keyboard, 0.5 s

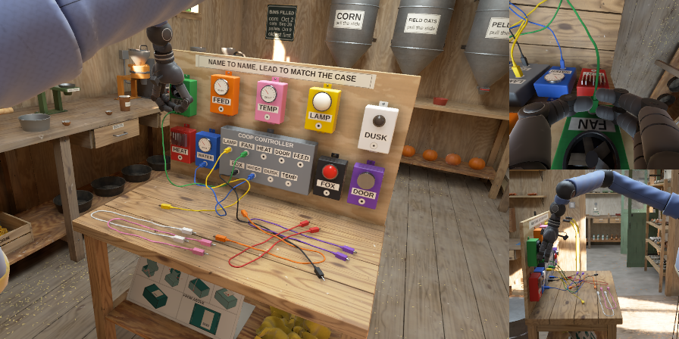R -259 269 1180, 11 96 27, -92 -1 39, 4, tips 0 -14 159, 15 11 161, -15 14 162. Base. Camera 542, 3 37 93, 100 -8 0

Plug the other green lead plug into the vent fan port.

> w2 x4 thumb 0 -2 1 index 0 2 1 middle 0 3 1
